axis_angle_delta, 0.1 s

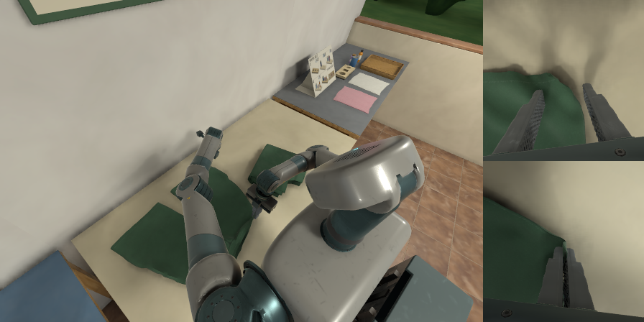R 351 -129 35, 2 8 -100, -99 -16 -4, 3. L 745 -119 27, 23 8 -97, 34 -94 0, 56. Base. Camera 58 263 955, 48 -45 -75, -64 -77 5

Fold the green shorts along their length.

right position: 0.0 0.0 0.0; rotation: -0.69 0.70 -0.20 0.1; gripper: 0.0
left position: 0.0 0.0 -0.6
